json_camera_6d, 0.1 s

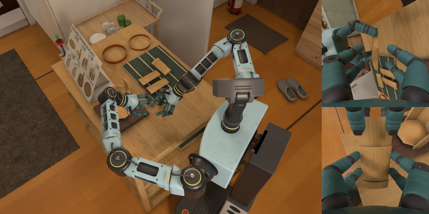R -7 9 1347, -61 59 52, -28 -78 56, 51, tips 19 -34 131, 19 34 131, -19 34 131, -19 -34 131. L -66 -1 1305, 74 20 64, -61 59 53, 42, tips 19 29 131, 19 -29 131, -19 -29 131, -19 29 131. Base. Camera 1328, -5 -57 -82
{"right": {"position": [-0.007, 0.009, 1.347], "rotation": [-0.739, -0.198, -0.644, -0.277, -0.782, 0.558], "gripper": 0.051, "thumb": [0.019, -0.034, 0.131], "index": [0.019, 0.034, 0.131], "middle": [-0.019, 0.034, 0.131], "ring": [-0.019, -0.034, 0.131]}, "left": {"position": [-0.066, -0.001, 1.305], "rotation": [0.272, 0.785, -0.557, -0.612, 0.588, 0.529], "gripper": 0.042, "thumb": [0.019, 0.029, 0.131], "index": [0.019, -0.029, 0.131], "middle": [-0.019, -0.029, 0.131], "ring": [-0.019, 0.029, 0.131]}, "base": [0.000, 0.000, 0.000]}

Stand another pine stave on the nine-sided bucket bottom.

{"right": {"position": [-0.007, 0.009, 1.347], "rotation": [-0.739, -0.198, -0.644, -0.277, -0.783, 0.558], "gripper": 0.037, "thumb": [0.019, -0.030, 0.131], "index": [0.019, 0.028, 0.130], "middle": [-0.019, 0.028, 0.130], "ring": [-0.019, -0.028, 0.130]}, "left": {"position": [-0.059, 0.001, 1.311], "rotation": [0.273, 0.785, -0.556, -0.612, 0.588, 0.529], "gripper": 0.033, "thumb": [0.019, 0.024, 0.131], "index": [0.019, -0.024, 0.131], "middle": [-0.019, -0.023, 0.131], "ring": [-0.019, 0.024, 0.131]}, "base": [0.000, 0.000, 0.000]}
